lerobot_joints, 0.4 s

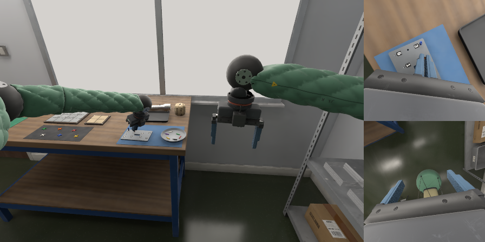R joints 96 36 -81 118 -81 98 -98, 639 -49 231, 0 0 -100, 0 -100 0, 110. L joints 100 43 -118 80 70 -74 100, 971 444 30, 27 43 -86, 84 -54 -1, 4. Torso joints 616. Camera 154 19 551, 86 17 -47, 19 -98 0
{"right_j1.pos": 95.8, "right_j2.pos": 36.3, "right_j3.pos": -81.4, "right_j4.pos": 117.7, "right_j5.pos": -80.7, "right_j6.pos": 98.4, "right_j7.pos": -97.7, "right_grip.pos": 100, "left_j1.pos": 100.3, "left_j2.pos": 42.6, "left_j3.pos": -117.5, "left_j4.pos": 79.6, "left_j5.pos": 69.6, "left_j6.pos": -74.2, "left_j7.pos": 100.3, "left_grip.pos": 4, "t1.pos": 616.5}

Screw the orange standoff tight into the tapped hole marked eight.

{"right_j1.pos": 95.7, "right_j2.pos": 36.4, "right_j3.pos": -81.4, "right_j4.pos": 117.6, "right_j5.pos": -80.7, "right_j6.pos": 98.4, "right_j7.pos": -97.8, "right_grip.pos": 100, "left_j1.pos": 101.6, "left_j2.pos": 50.9, "left_j3.pos": -118.1, "left_j4.pos": 85.7, "left_j5.pos": 73.3, "left_j6.pos": -51.4, "left_j7.pos": 54.8, "left_grip.pos": 0, "t1.pos": 616.5}
